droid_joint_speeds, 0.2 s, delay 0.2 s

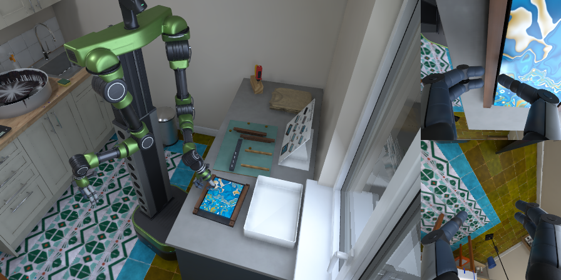R joints 100 -20 125 -20 -95 -100, 43 -496 196, 32 -13 -94, 95 0 32, 84, tips 0 -51 146, 12 50 147, -12 50 147. L joints -44 -2 85 -37 -65 -109, 404 -11 60, 0 -1 -100, 96 27 0, 21, tips 0 20 130, 12 -18 130, -12 -18 130. Torso joints 799. Base. Camera 1147 -840 1443, -47 57 -67, 79 61 -3

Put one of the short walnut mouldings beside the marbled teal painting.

[0.00, 0.00, 0.00, 0.00, 0.00, 0.00, 0.33, 0.000, 0.000, 0.000, 0.000, 0.000, 0.000, 0.000, 0.000, 0.000, 0.30, -0.18, 0.21, -0.08, -0.29, 0.34, 0.83, 0.000, 0.000, 0.000, 0.000, -0.006, 0.001, 0.000, -0.006, 0.001, 0.000, 0.000, 0.000, 0.00]
